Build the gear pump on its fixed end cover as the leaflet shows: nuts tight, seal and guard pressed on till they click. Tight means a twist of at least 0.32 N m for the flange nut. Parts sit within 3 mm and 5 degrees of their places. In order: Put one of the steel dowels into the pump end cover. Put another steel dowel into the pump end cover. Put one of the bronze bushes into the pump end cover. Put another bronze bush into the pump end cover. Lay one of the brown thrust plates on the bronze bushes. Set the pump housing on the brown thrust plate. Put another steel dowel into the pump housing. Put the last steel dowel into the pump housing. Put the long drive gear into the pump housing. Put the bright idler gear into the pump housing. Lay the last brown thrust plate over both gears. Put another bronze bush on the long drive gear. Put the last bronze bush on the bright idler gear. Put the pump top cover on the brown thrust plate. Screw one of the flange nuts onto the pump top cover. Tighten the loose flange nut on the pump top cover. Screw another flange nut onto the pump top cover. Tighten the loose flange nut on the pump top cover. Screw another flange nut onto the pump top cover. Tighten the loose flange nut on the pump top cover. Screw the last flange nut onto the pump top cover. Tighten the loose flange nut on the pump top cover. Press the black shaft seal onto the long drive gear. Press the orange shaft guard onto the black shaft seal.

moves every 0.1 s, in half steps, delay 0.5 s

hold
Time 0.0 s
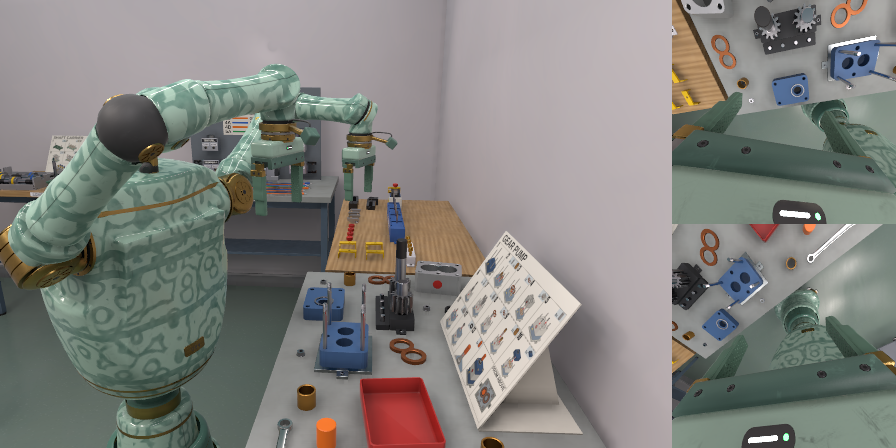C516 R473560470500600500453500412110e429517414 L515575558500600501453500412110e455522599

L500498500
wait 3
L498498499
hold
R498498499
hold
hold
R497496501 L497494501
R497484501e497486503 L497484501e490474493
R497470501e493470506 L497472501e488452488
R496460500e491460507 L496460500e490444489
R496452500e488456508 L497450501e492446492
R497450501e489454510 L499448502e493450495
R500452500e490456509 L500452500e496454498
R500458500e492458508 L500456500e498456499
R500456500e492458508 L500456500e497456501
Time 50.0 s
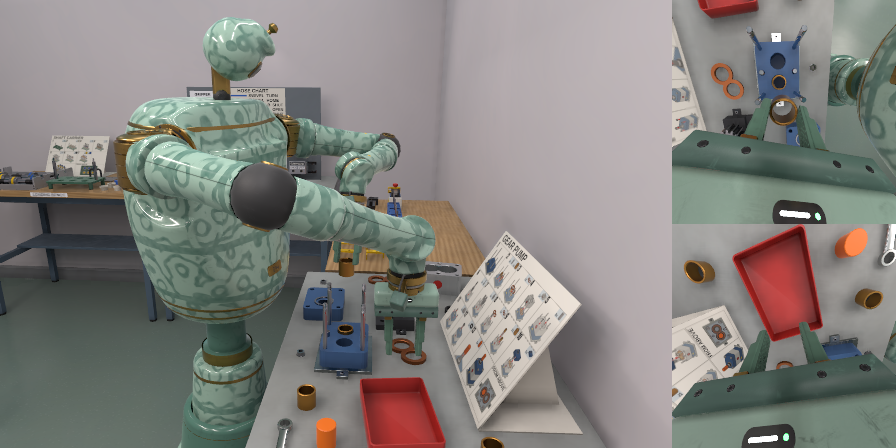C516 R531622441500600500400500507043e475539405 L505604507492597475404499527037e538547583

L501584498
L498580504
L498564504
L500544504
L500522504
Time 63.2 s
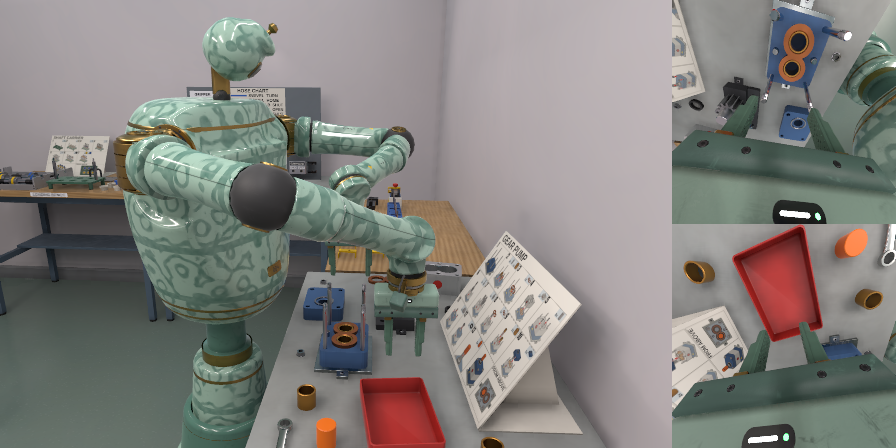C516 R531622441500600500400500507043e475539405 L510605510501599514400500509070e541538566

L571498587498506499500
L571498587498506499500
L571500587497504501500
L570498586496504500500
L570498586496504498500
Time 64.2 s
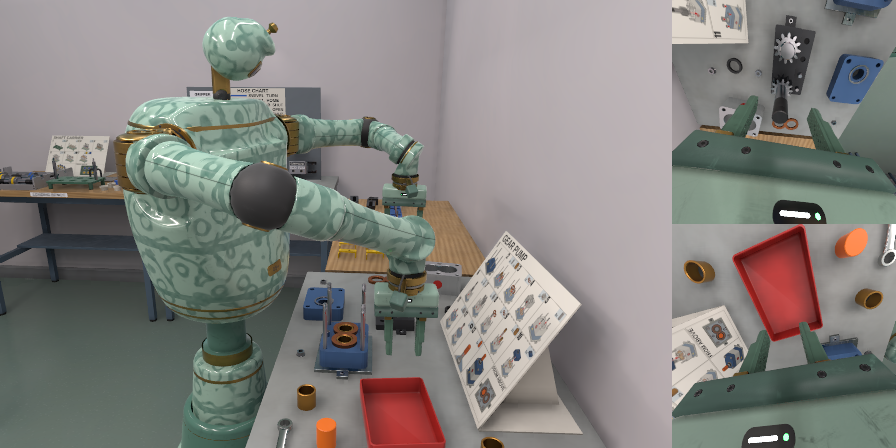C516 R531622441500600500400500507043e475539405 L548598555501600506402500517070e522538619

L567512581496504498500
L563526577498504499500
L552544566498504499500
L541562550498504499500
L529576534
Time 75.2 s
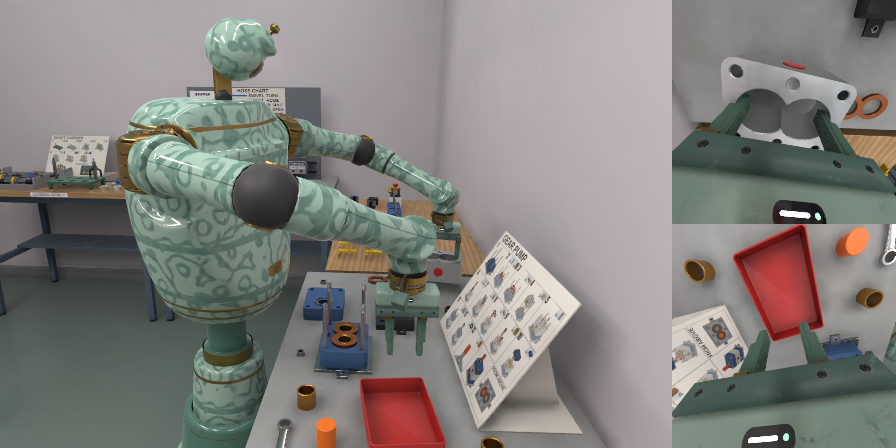C516 R531622441500600500400500507043e475539405 L581631596499600500403499524090e518548621

L457412442498520499500
L445432431499528497500e492476509
L436452420497532497500
L432466416496534498500
L429478413498534499500
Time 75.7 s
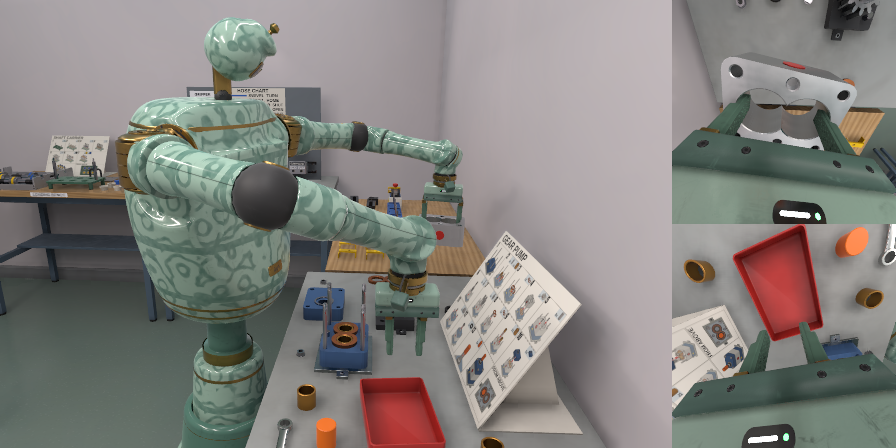C516 R531622441500600500400500507043e475539405 L578602593499600500404499528090e515540626

L429482413498534499500
L427482412498536499500
L425482411498536499500
L425482411499536502500
L427482412499536502500
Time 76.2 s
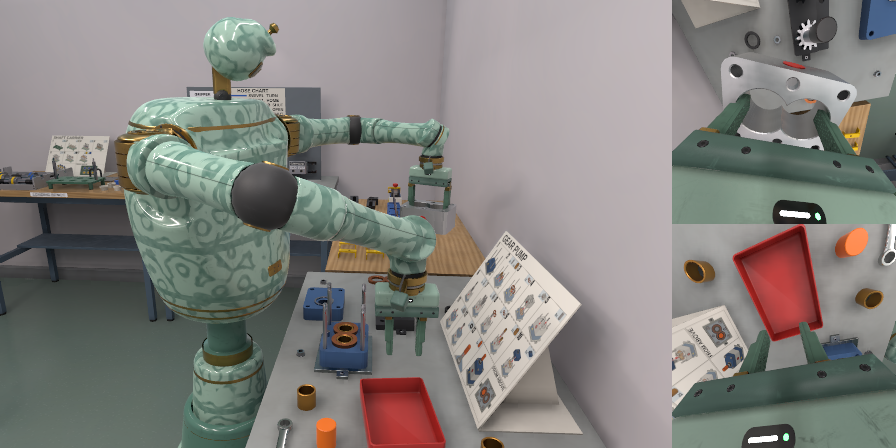C516 R531622441500600500400500507043e475539405 L562591574499600500416500553090e514537627

L427482412498536499500
L427482412498534499500
L424484413498534499500
L424484413498536499500
L424482413499536502500
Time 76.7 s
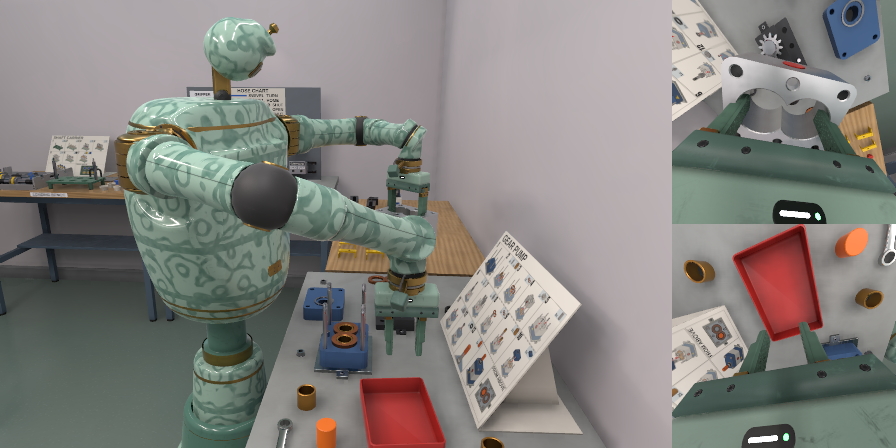C516 R531622441500600500400500507043e475539405 L543589551499600500438499578090e523537618

L426484414499536502500
L426488414498534499500
L427494416498534499500
L433508423500532500500
L440524433500528500500
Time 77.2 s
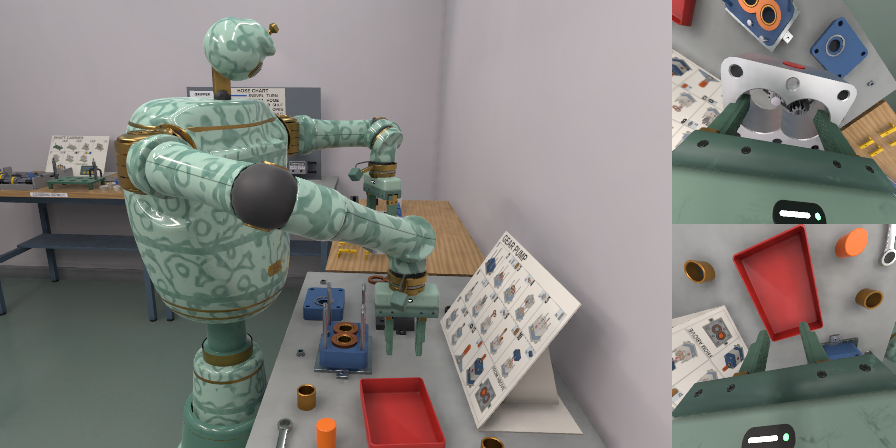C516 R531622441500600500400500507043e475539405 L523588528499600500467500594090e536536596

L454544450497522501500
L467556466497516501500
L481548483
L490530493500502500500
L496508498
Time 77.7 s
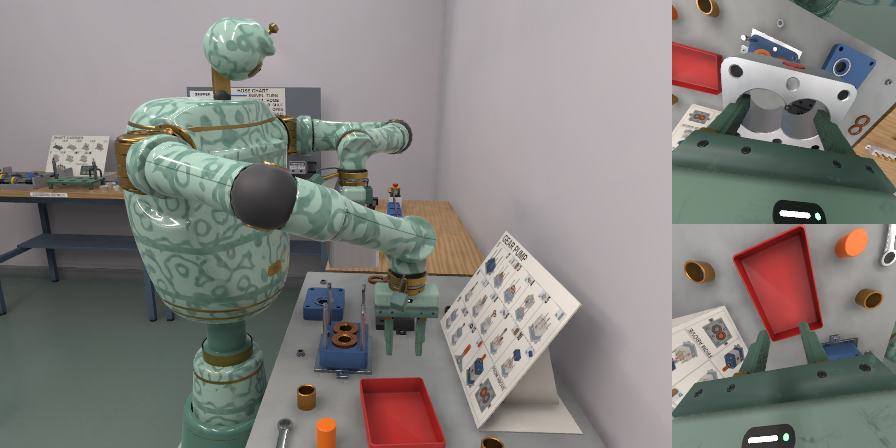C516 R531622441500600500400500507043e475539405 L505591506499600501497499600090e540539566

hold
L498488499
hold
hold
hold
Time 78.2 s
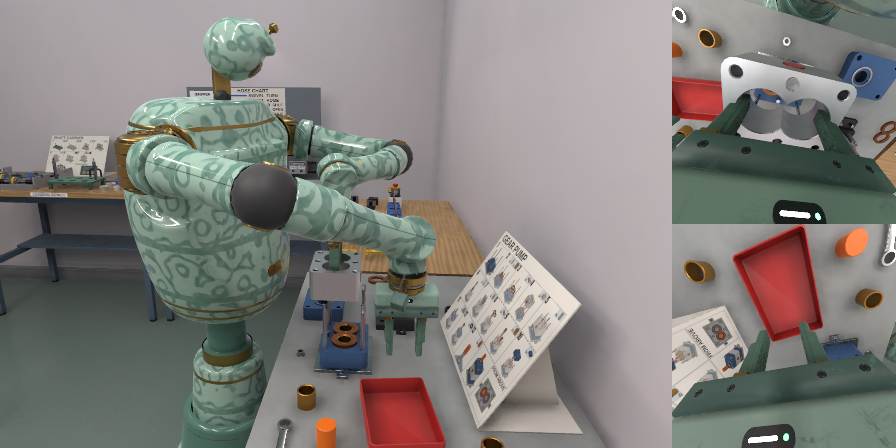C516 R531622441500600500400500507043e475539405 L499605499498600500507500600090e539550560

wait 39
L506492501
L513492499501502498500
L522494501499502497500
L524498499499502497500
L516502498
L506506501
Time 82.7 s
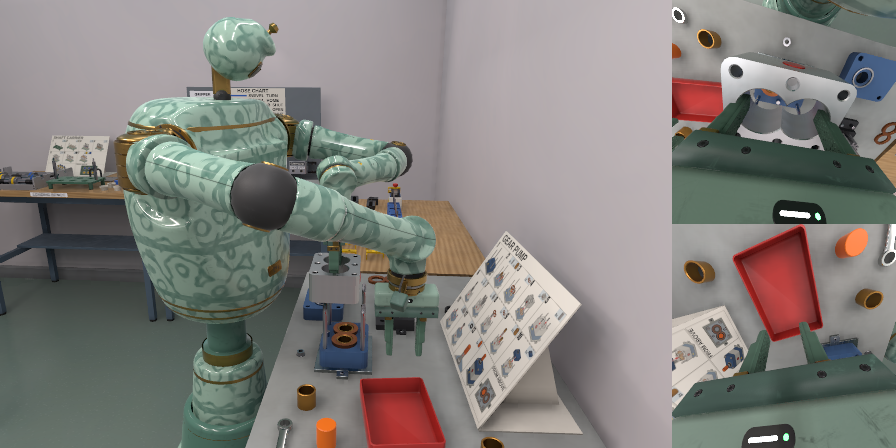C516 R531622441500600500400500507043e475539405 L499605499498600500507500600090e539550560

L500514500
L497524501
L497532501
L497538501
L497538501e489536506
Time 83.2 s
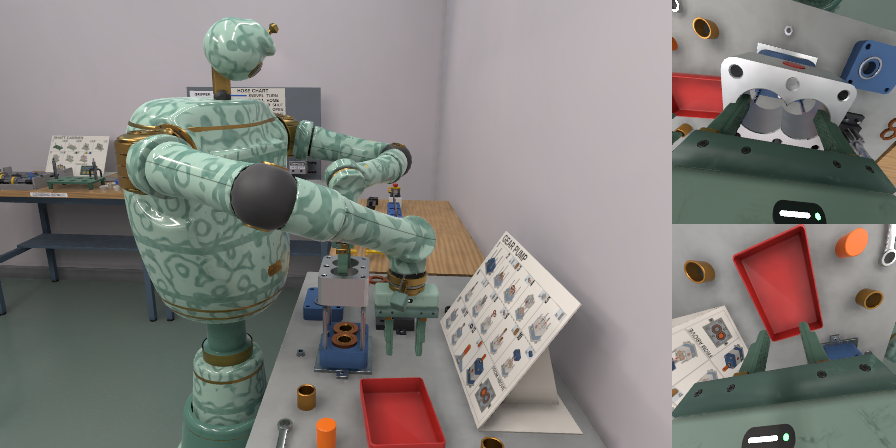C516 R531622441500600500400500507043e475539405 L505608498500600500509500600090e539552562

L499538502
L499538502
L497538501
L497530501
L497524501
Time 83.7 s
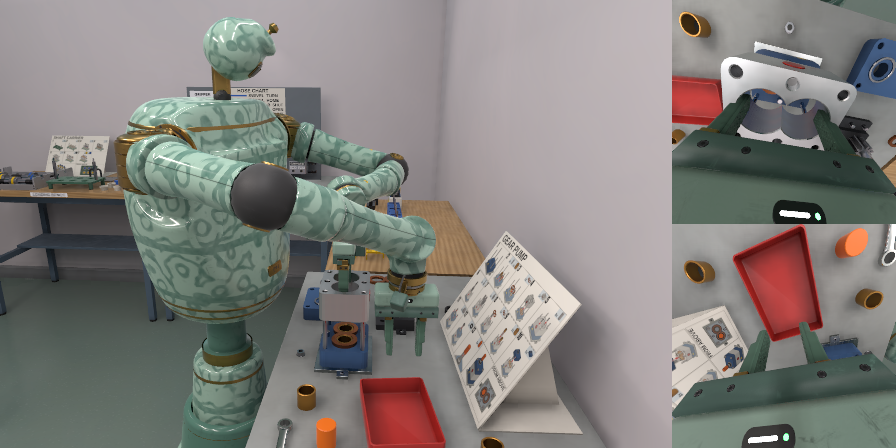C516 R531622441500600500400500507043e475539405 L505619498500600499508501600090e536562563

L497516501
L497510501
L497504501
L497500501
hold
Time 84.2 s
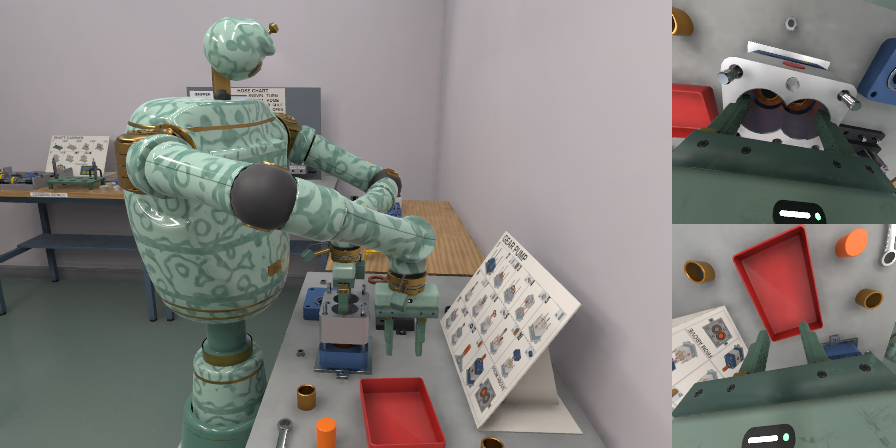C516 R531622441500600500400500507043e475539405 L505631498500600499508501600090e532570565

hold
hold
hold
hold
hold
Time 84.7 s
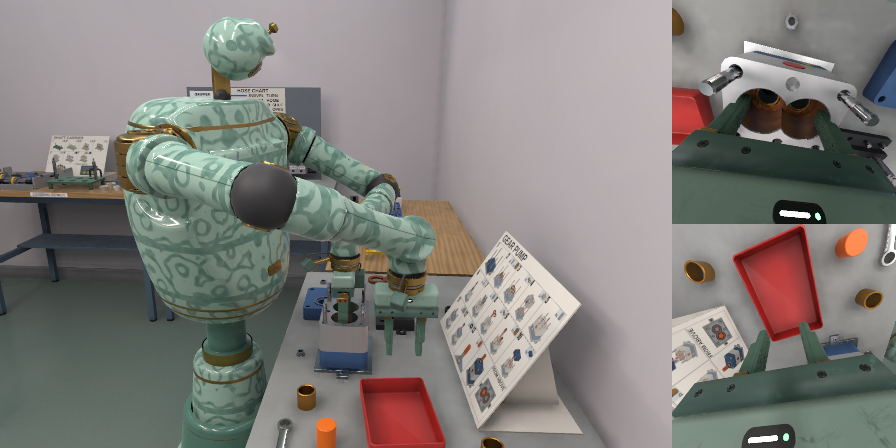C516 R531622441500600500400500507043e475539405 L505635498500600499508501600090e531572565

hold
hold
hold
hold
hold
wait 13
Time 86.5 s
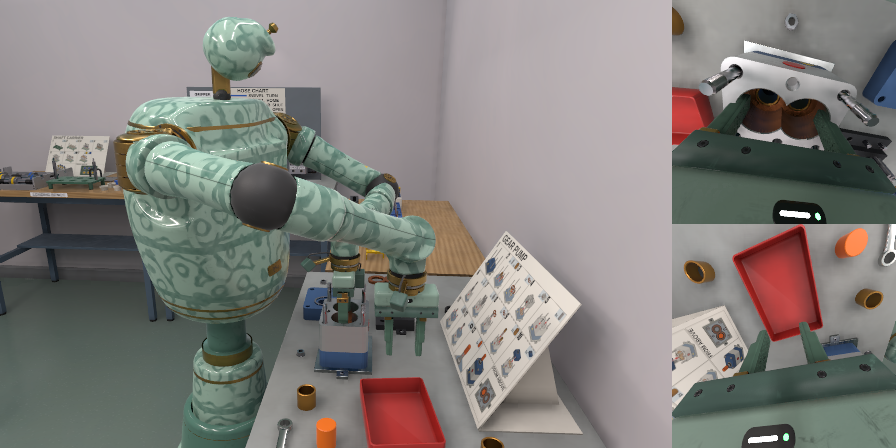C516 R531622441500600500400500507043e475539405 L505635498500600500508501600090e532572565

hold
hold
hold
hold
hold
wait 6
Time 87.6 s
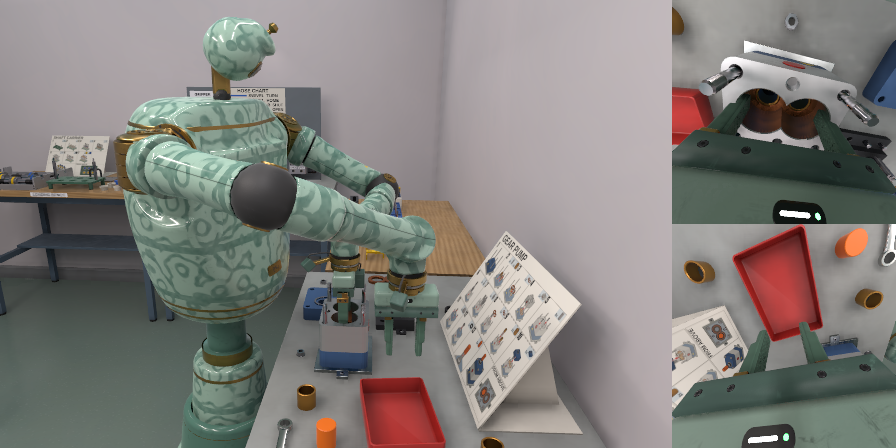C516 R531622441500600500400500507043e475539405 L505635498500600500508500600090e531572565

hold
L497498501500502500490
L497498501500502500490
L497498501500502500490
hold
L502498501
L502484501
L500464500500500500460
L502438505500498500460
L503416512500498500464
L513412532499496497500e523438523
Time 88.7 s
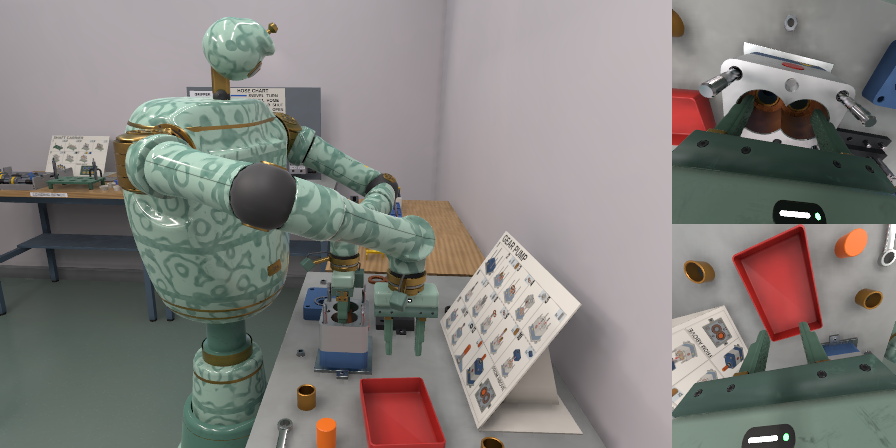C516 R531622441500600500400500507043e475539405 L504635498500600500509501600080e532572565

L522422551500494496500e518442549
R499498502 L530450572502492496500e510456574
L538476588502490494500e496474596
L541498596501490494500
L541512598501490492500
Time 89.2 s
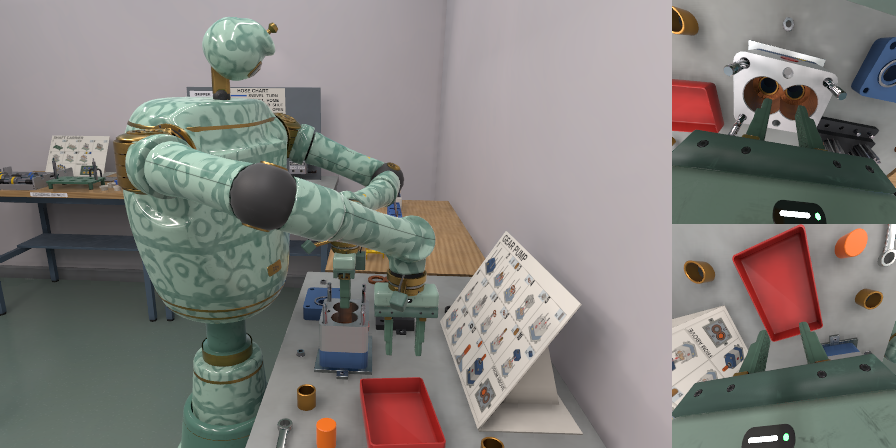C516 R531622441500600500400500507043e475539405 L505619501500600499508501600026e537560567

L540520600503488493500
L542520599503488493500
L541520598501490492500
L541520598501490494500
L539524597501490494500
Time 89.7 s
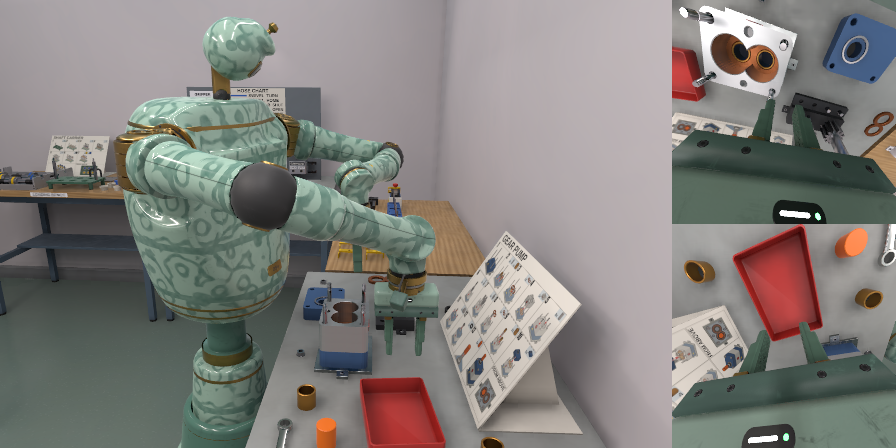C516 R531622441500600500400500507043e475539405 L515611522506600499499501600026e534553594

L537532592501490492500
L530546576503490493500
L525560559502492494500
L517572538
L507578520
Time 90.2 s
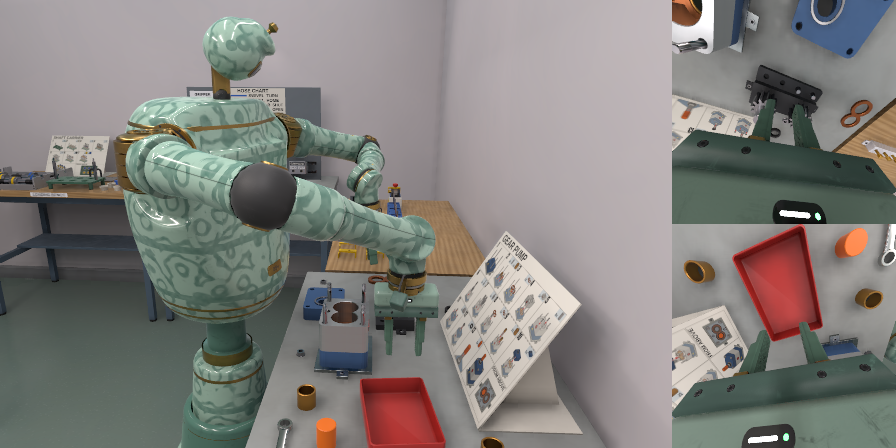C516 R531622441500600500400500507043e475539405 L527617549512599501489501599026e517550622

L501564507
L499544502
L498524499
hold
hold
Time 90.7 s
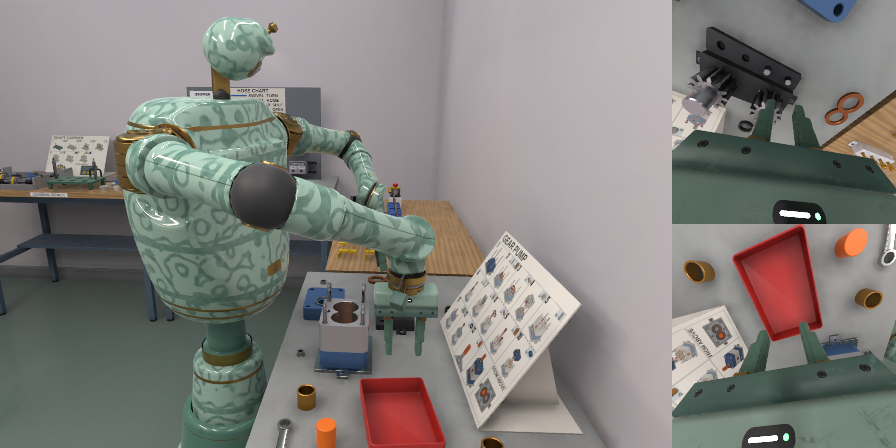C516 R531622441500600500400500507043e475539405 L533633566517599503483500599026e510551628

hold
hold
hold
hold
L500506500
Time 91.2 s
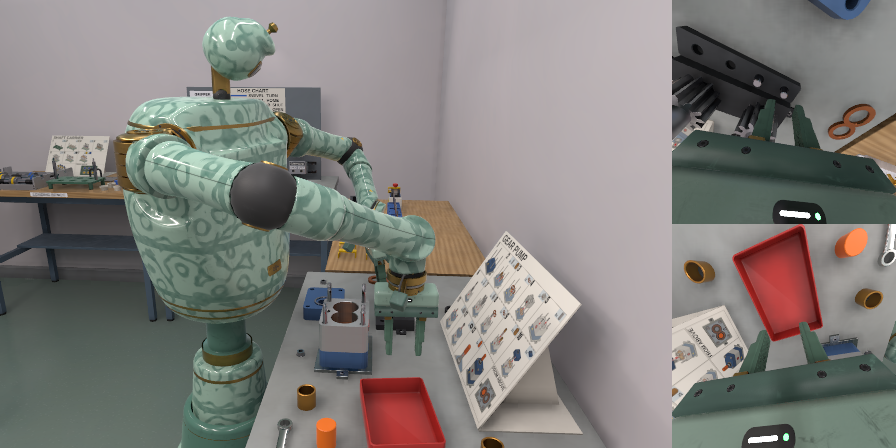C516 R531622441500600500400500507043e475539405 L534641566517599503483500599026e511554627

L501516498
L499526497500498500500
L499532497
L498530499
L497526501
L498520499
L500512500
hold
